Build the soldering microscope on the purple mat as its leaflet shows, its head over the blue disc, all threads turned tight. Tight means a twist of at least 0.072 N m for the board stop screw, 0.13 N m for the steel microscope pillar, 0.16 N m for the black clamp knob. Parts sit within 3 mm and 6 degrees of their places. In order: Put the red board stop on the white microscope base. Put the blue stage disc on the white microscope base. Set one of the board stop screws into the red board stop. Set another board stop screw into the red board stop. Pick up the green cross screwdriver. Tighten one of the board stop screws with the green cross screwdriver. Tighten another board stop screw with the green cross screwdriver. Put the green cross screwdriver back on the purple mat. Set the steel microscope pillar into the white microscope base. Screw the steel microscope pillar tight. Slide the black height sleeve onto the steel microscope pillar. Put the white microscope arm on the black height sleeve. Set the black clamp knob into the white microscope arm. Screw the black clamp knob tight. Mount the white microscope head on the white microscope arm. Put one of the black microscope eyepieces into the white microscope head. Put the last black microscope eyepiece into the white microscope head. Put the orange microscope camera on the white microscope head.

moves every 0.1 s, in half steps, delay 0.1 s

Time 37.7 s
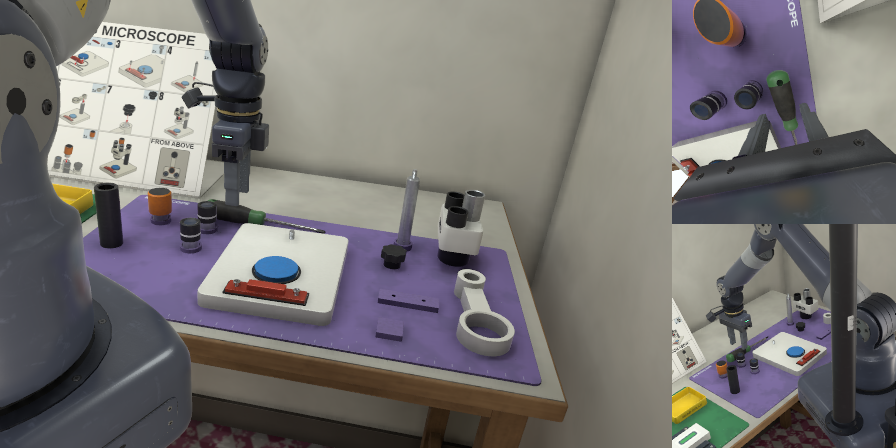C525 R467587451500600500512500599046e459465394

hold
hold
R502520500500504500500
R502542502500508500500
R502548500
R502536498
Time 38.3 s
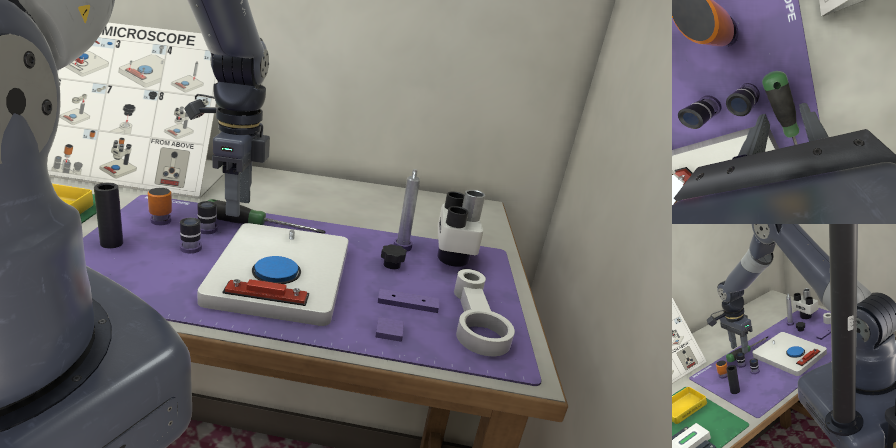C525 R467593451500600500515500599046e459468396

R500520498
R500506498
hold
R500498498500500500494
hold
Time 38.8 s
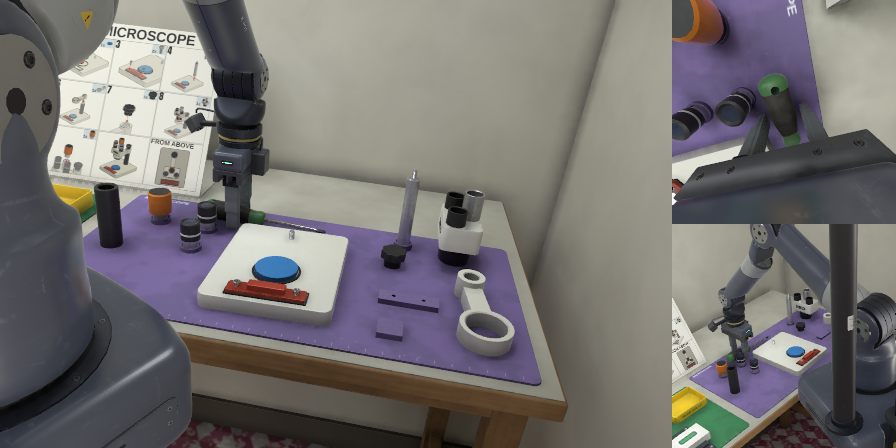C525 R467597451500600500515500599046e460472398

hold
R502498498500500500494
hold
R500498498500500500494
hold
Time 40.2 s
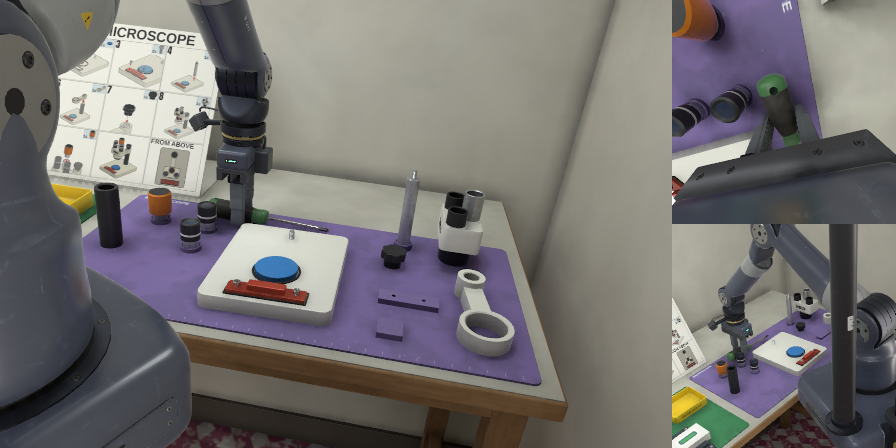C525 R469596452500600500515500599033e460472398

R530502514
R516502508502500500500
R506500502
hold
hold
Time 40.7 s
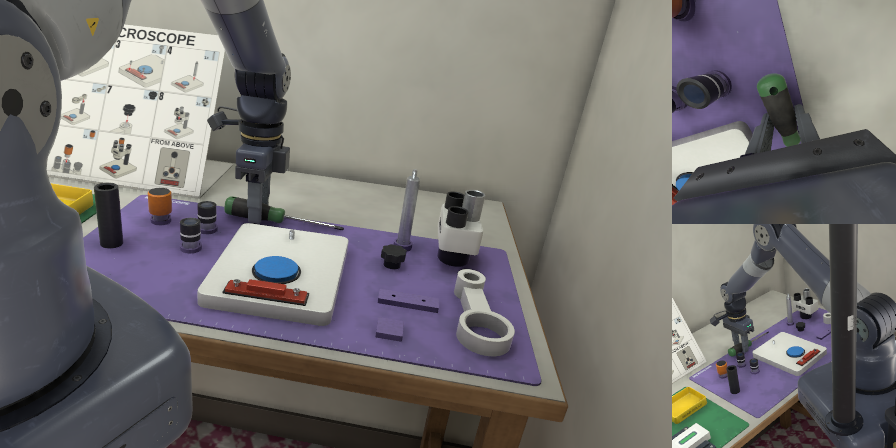C525 R475596455499600500515500599033e464475399

hold
R500498498500500500513
hold
hold
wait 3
R502476498
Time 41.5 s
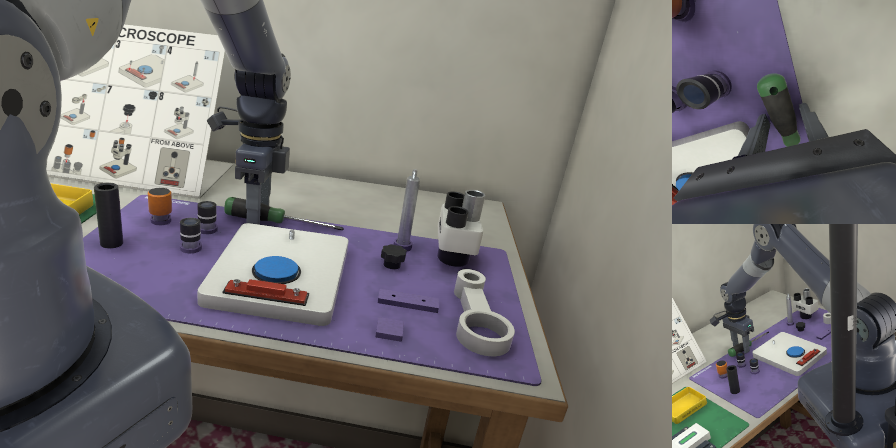C525 R474597455499600500515500599046e464475399

R500454498500500498500
R494454498498500488500
R486470500496500476500
R480482502494500466500
R478490502494500458500
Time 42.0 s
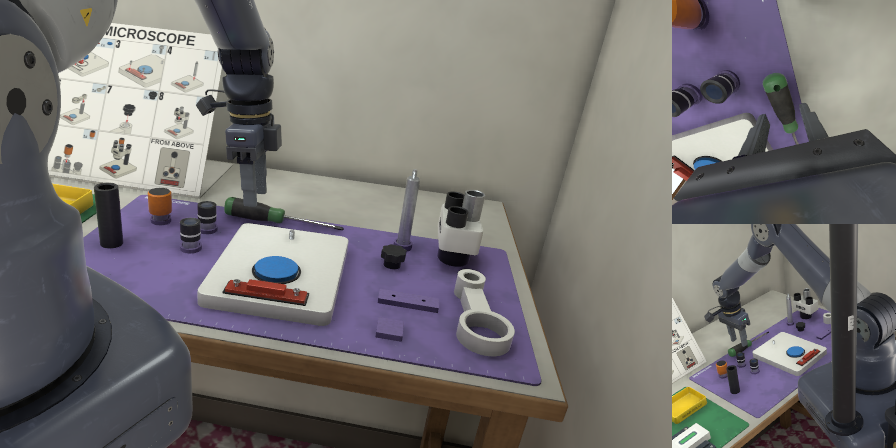C525 R473588456511599498515500599046e460470397

R476492502493500454500
R476492502493500452500
R478490504496500456500
R480490504496500462500
R488494500498502478500
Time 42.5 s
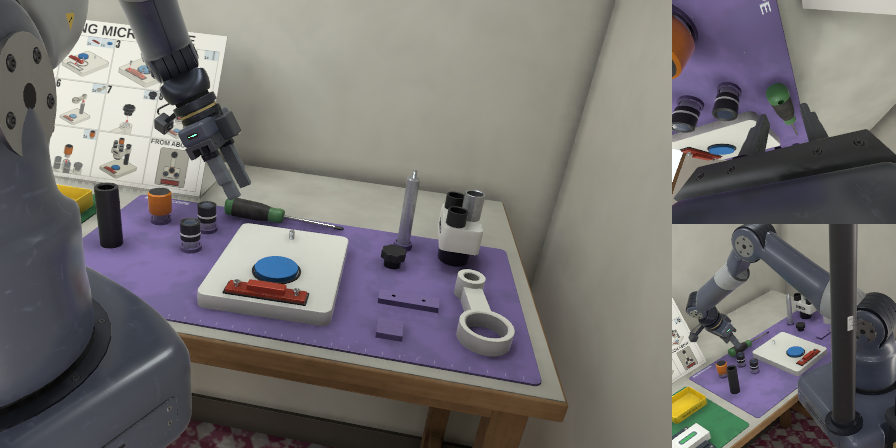C525 R466586457550586493515500599046e443475401

R496498498498500492500
R502498498500500498500
hold
hold
hold
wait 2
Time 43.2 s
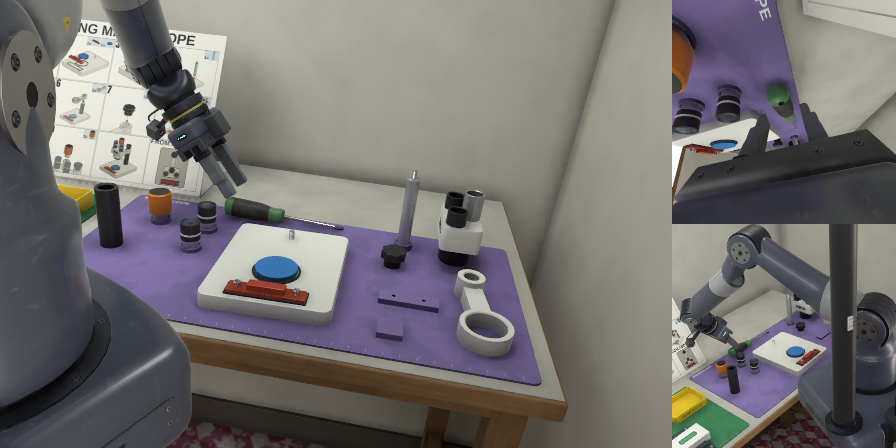C525 R465586457557582492515500599046e439478402

R504520494
R510542492500498500500
R512546494
R512536496
R506520498
R502506496
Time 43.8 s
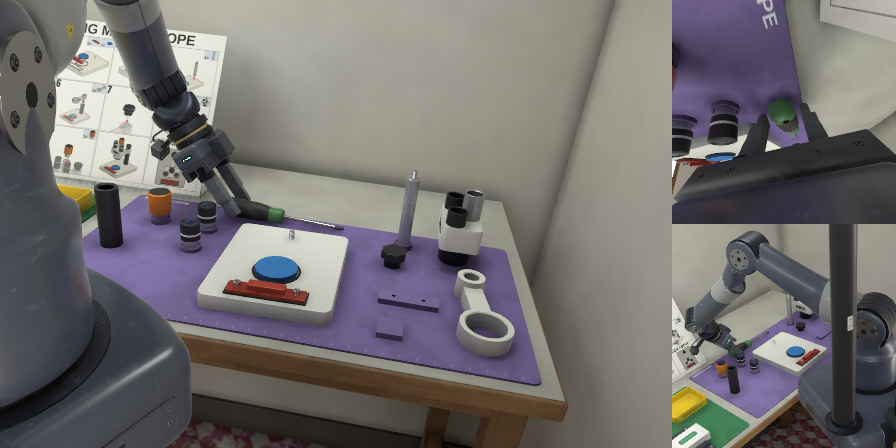C525 R467595456557582492514500599046e440483404

hold
R500498498500500502494
hold
R502498498500500500500
R500498498500500500494
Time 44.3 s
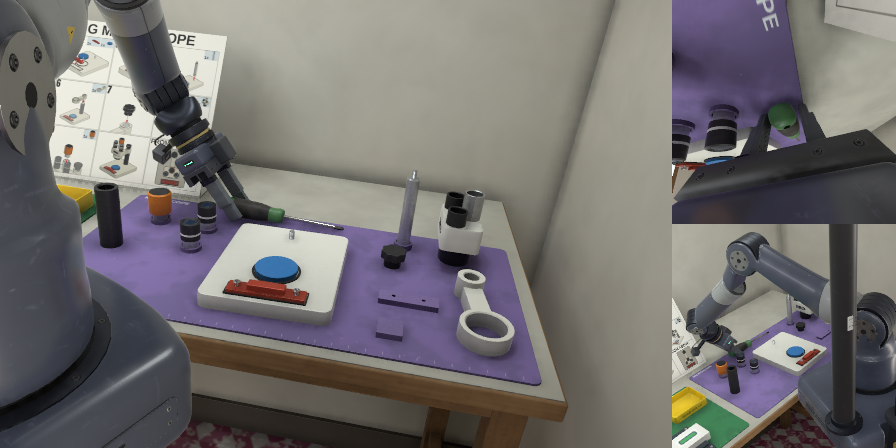C525 R468596456556582492515500599040e440484405

R500498498
R500498498500500500494
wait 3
R502498498500500500504
hold
hold
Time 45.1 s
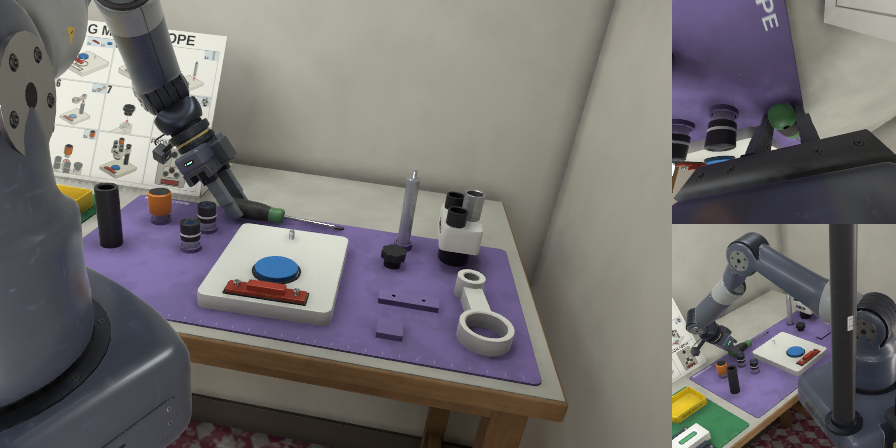C525 R468596456556582491515500599033e440484405

hold
R504472496504500516500
R510446496506500536500
R518428494509500548500
R520424494507500552500
R528420494507500554500
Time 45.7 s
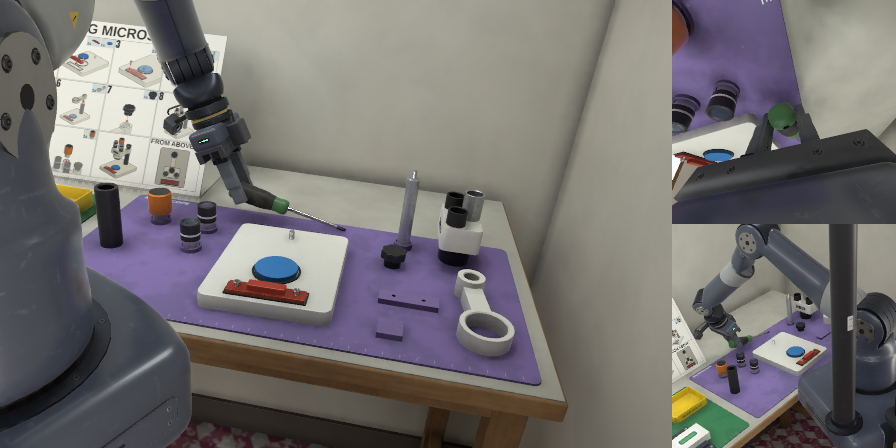C525 R470587456536593495514500599033e448471399

R536422492509500554500
R544430490509500554500
R550434489509500554500
R556440489509498554500
R562446487509498554500
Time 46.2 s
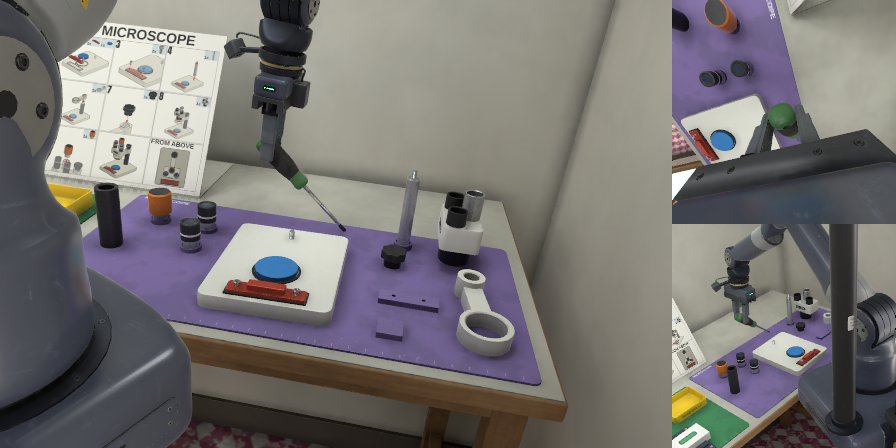C525 R480567454486599502515500599033e468459387

R566460487509500554500
R570468487509500554500
R574480485507500552500
R570494485506500544500
R552506489500500508500
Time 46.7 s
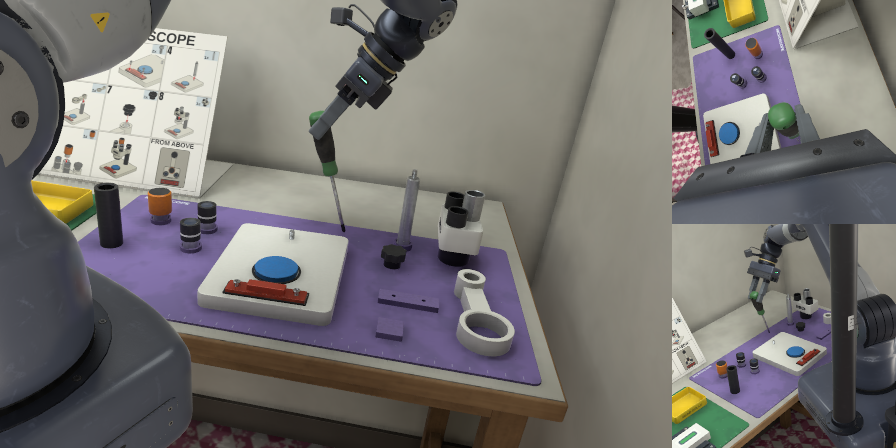C525 R498556452439579509514500599033e492470384

R528516494494500468500
R514520496491500448500
R514520496491502442500
R516520496489502442500
R516518496489500442500
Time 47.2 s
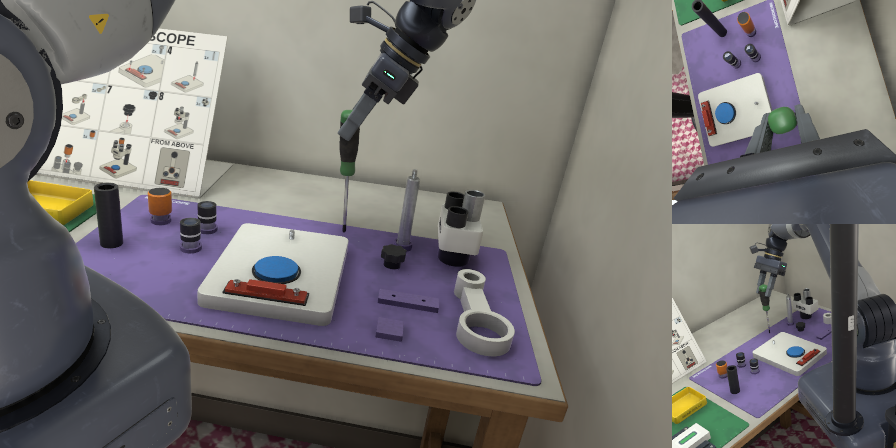C525 R508556450456590507514499599033e491467383

R516516496491500442500
R514514494491500448504
R508510496494500466500
hold
hold
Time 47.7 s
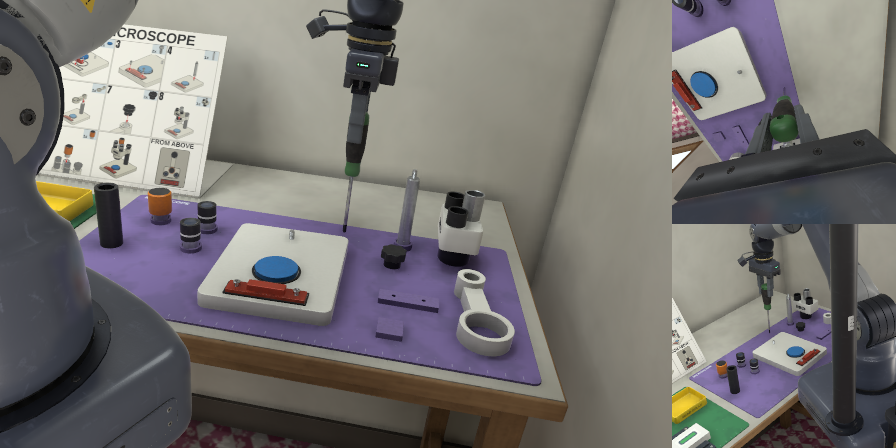C525 R512557450498600501514499599032e480459382

hold
hold
R498508498498500498490
hold
hold
hold
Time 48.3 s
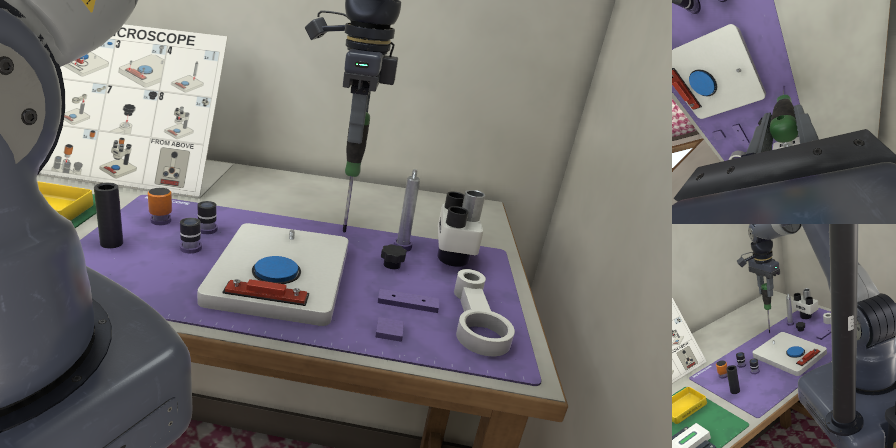C525 R512557450498600501514500599031e479459382

hold
R496486492500498498500
R494464482500492498500
R486456456500478498500
R477466426500466498500
R471476404500454500500
R469484394498448500500
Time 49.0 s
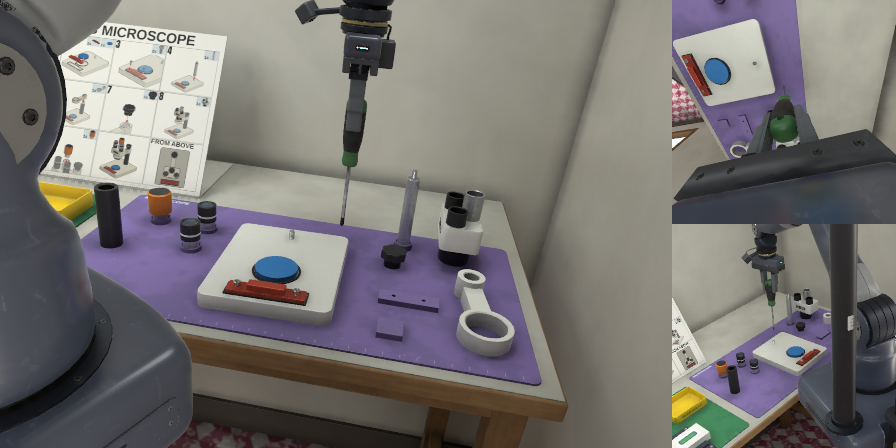C525 R509550441499600501500499600031e476450374

R469488390498448500500
R469488390500448500500
R469488392500448500500
R471488398498450500500
R475490412498458500500
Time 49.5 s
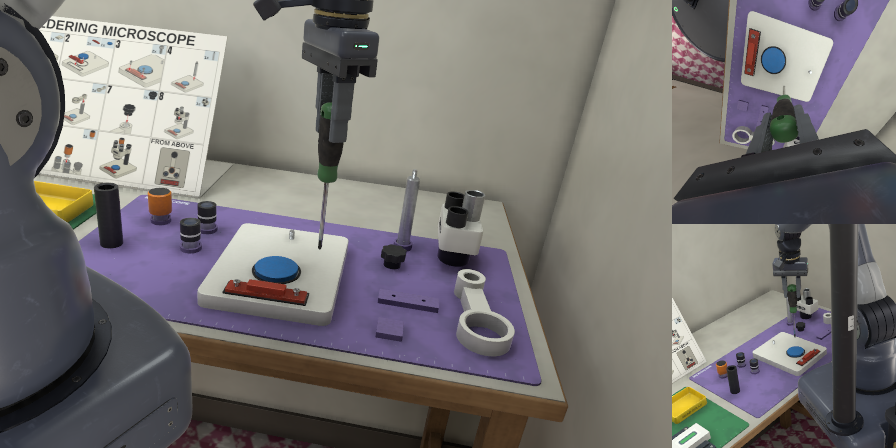C525 R501547412500600501452499588031e468435354

R481492434500468500500
R490496466500482500500
R496498488
hold
hold
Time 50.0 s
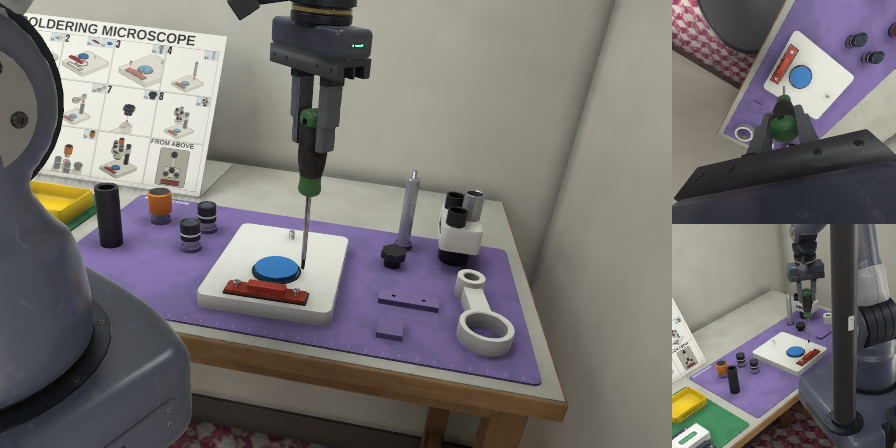C525 R497545397500600500432500574031e463430343

hold
hold
R500500500
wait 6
R498502478
R494506460
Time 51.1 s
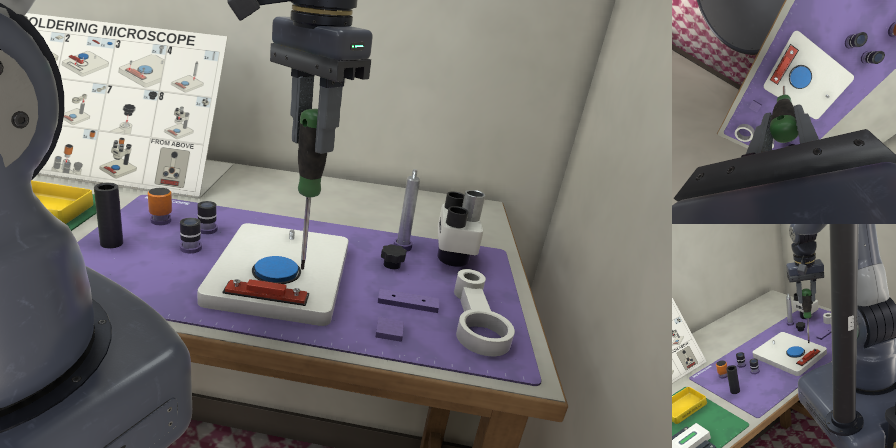C525 R497545397500600500432500574031e463431344

R494510466
R496514482
R498516492
R500512498
R500508500
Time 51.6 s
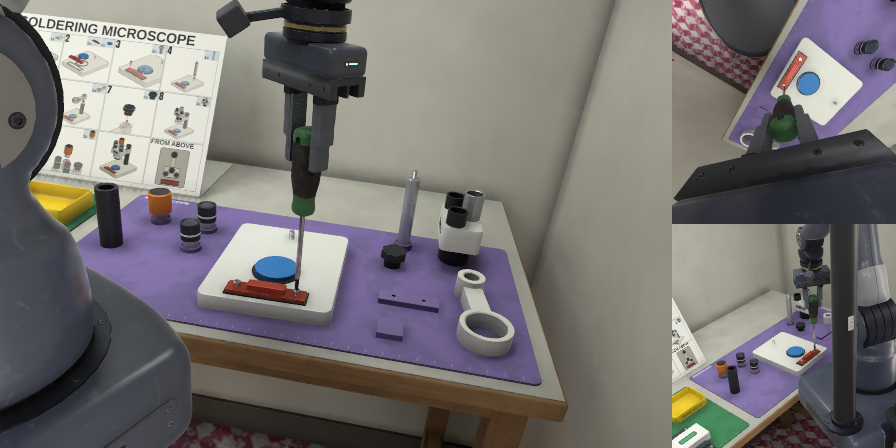C525 R496549391500600500432500574031e462430341

R500506500500508500500
R500506498500550500500
R500506498500594500500
R500506498500614500500
R500506500500620500500
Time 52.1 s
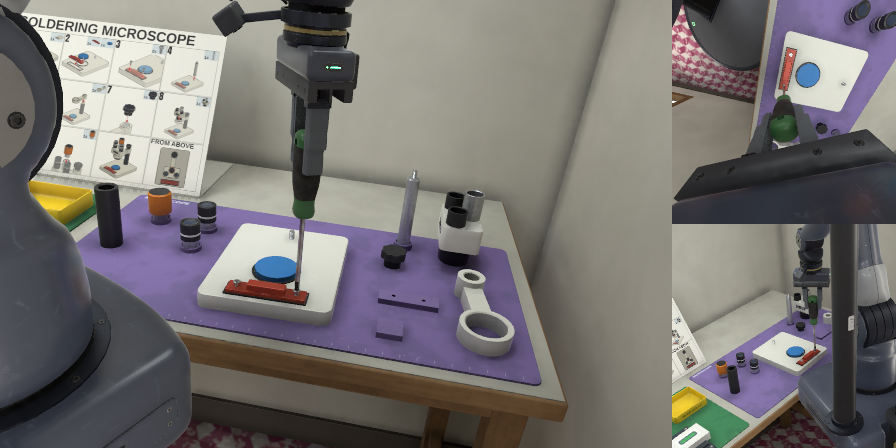C525 R496549391500600500473500596031e463430342

R500506500500622500500
R500506498502622500500
R500506498502620500500
R500506500502622500500
R500506502500622500500
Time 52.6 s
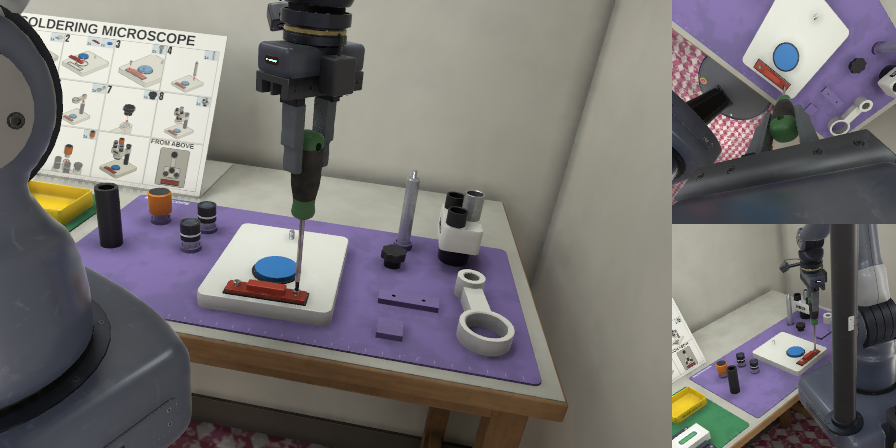C525 R496549391500600500574500567031e463430342

R500506500500622500500
R500506500502622500500
R500506500502620500500
R500506500502622500500
R500506500502620500500
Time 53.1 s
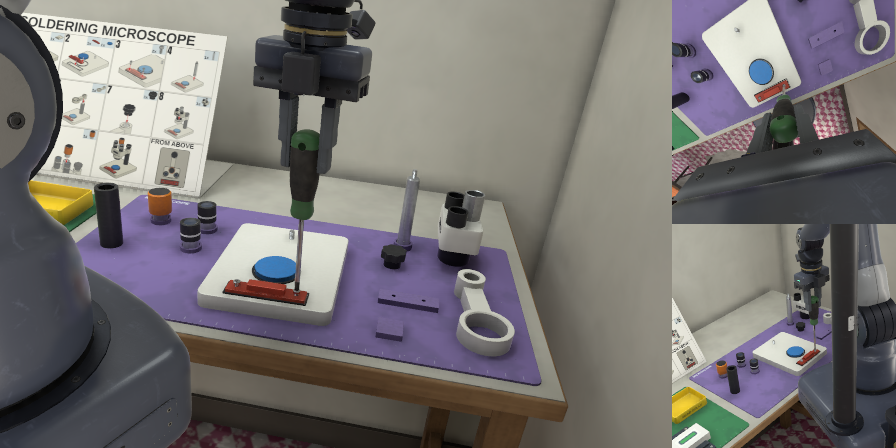C525 R496549391499600500592501461031e463430342

R500506500502620500500
R500506502500622500500
R500506502500622500500
R500506500502622498500
R500506498502622498500
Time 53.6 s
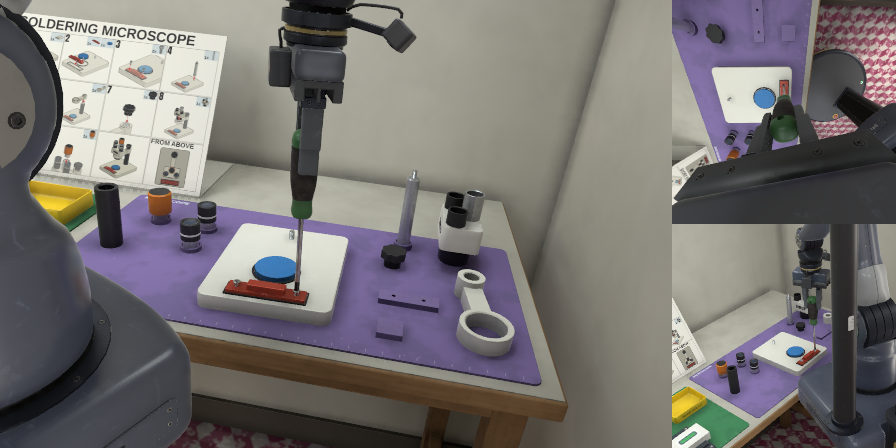C525 R495549391499600499505499400031e463430343

R502506500502620500500
R502506500500622500500
R500506500500618500500
R500506498500620498500
R500506498500620500500
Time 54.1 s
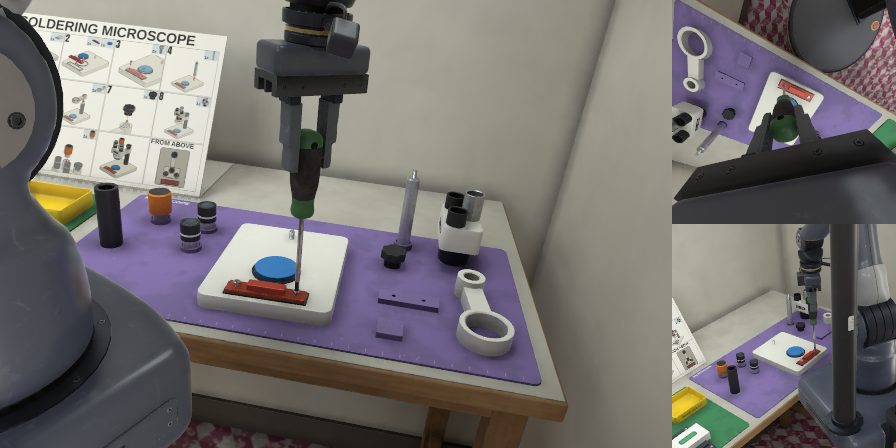C525 R496549391499600500412499452031e463430343

R500506498500618500500
R500506498500612500500
R500506498500570500500
R500506498500526500500
hold
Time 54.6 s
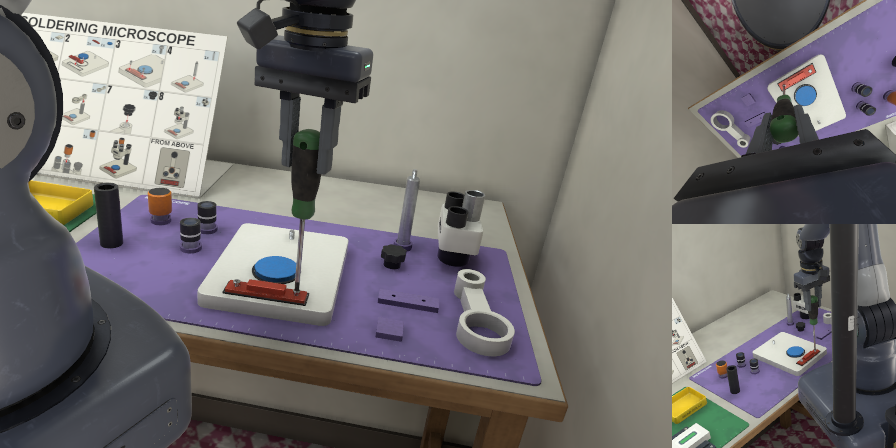C525 R496549391499600500407499536031e463430342

hold
R500498500
R500492500500492500500
R500490498500452500500
R500494498502410500500
R500498500502390500500
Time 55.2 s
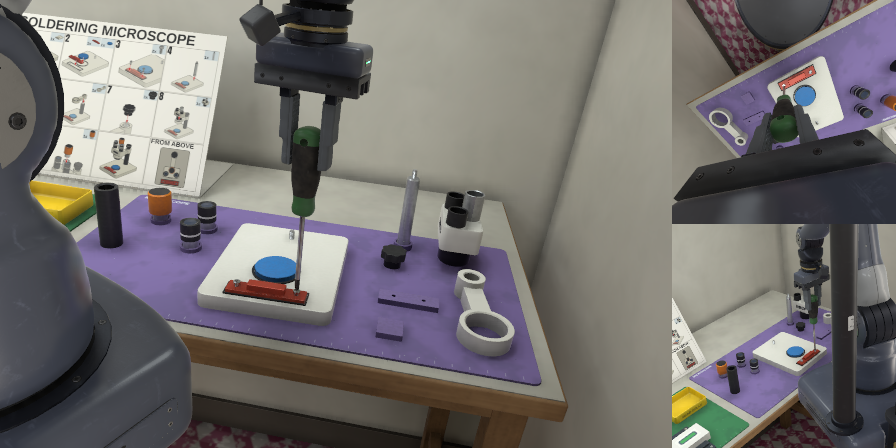C525 R496548391499600500403499522031e462430342

R500498500500388500500
R500498500500388500500
R500500500500386500500
R500500498500388500500
R500500498500386500500
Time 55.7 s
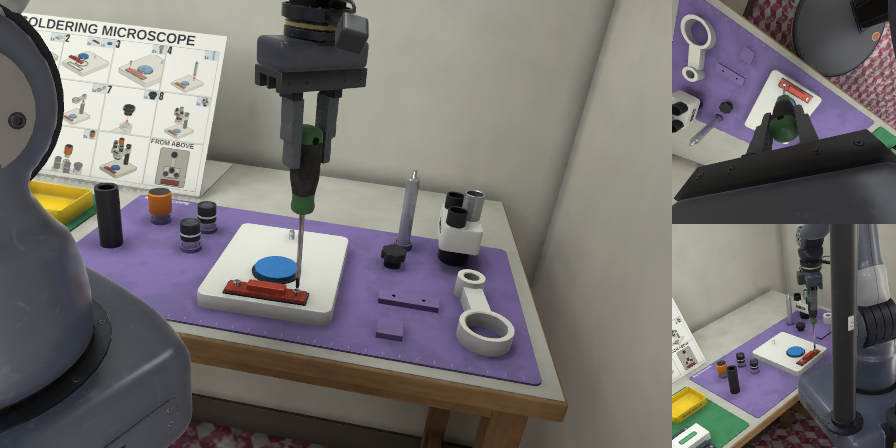C525 R496548391500600500432500427031e462430342

R500498498500386500500
R500498498500386500500
R500498498500386500500
R500500500500384500500
R500500500500386500500
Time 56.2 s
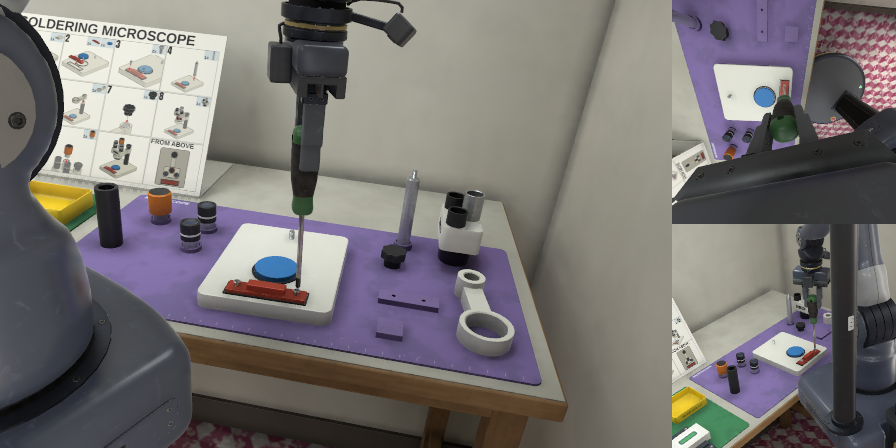C525 R496548391500600500532500405031e462430341

R500500498500386500500
R500498498500386500500
R500498498500384500500
R500498498500384500500
R500500498500386500500
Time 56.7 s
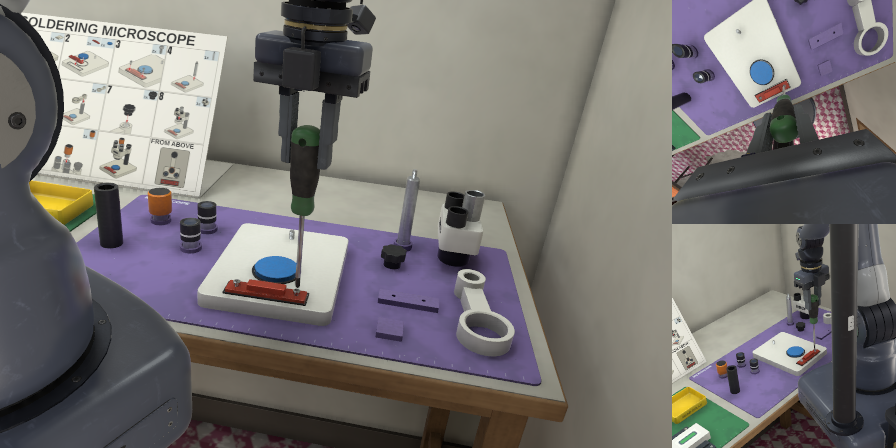C525 R496548391499600500598501482031e462430341

R500500498500386500500
R500500498500388500500
R500498498500388500500
R500500500500394500500
R500504500500434500500
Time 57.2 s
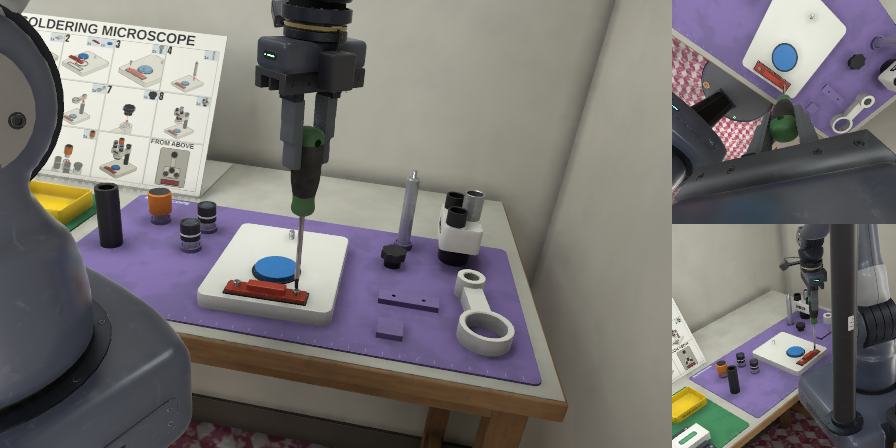C525 R495548391499600500562500578031e462430341

R500508498500476500500
R500506498
R500506500502508500500
R500504500502548500500
R500504500502590500500
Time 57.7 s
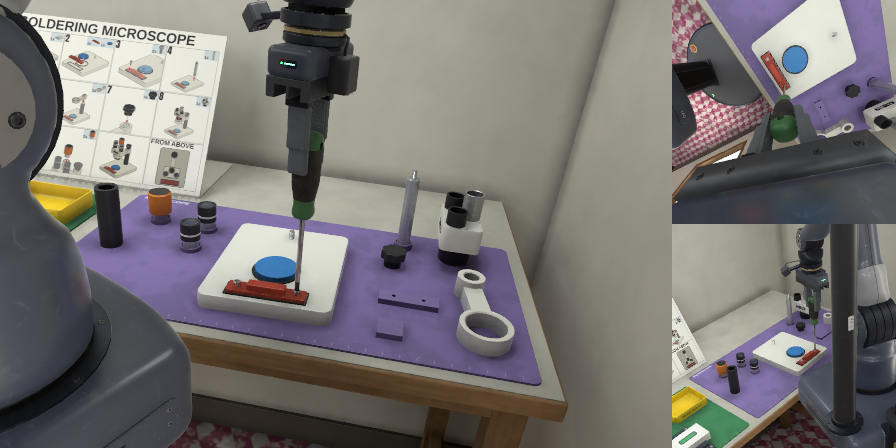C525 R496549391500600500539500592031e463430342

R500504500502610500500
R500504500502614500500
R500504500502614500500
R500506500502616500500
R500504500500616500500
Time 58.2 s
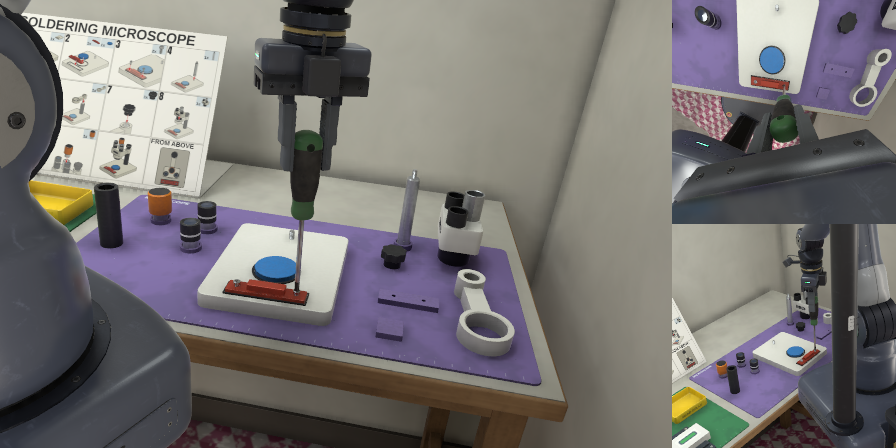C525 R495550391500600500598500522031e463430342

R500504502500616500500
R500504500502616500500
R500504500502616500500
R502504500502614500500
R502504500502616500500
